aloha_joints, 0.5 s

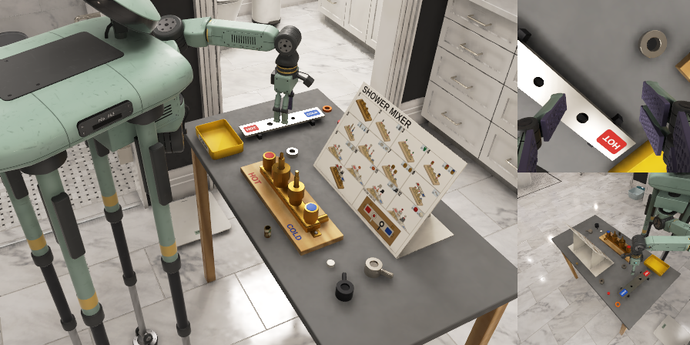R joints -52 108 80 113 69 91 4, 657 -58 109, 0 0 -100, -92 -39 0, 75. Torso joints 618. Base. Camera -396 -980 1022, 55 54 -64, 70 -71 0
[-0.910, 1.890, 1.404, 1.972, 1.210, 1.591, 0.073, 0.62, 0.618, 0.000, 0.000, 0.000]

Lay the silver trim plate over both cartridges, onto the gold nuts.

[-0.945, 1.922, 1.540, 1.843, 1.227, 1.508, -0.462, 0.66, 0.618, 0.000, 0.000, 0.000]
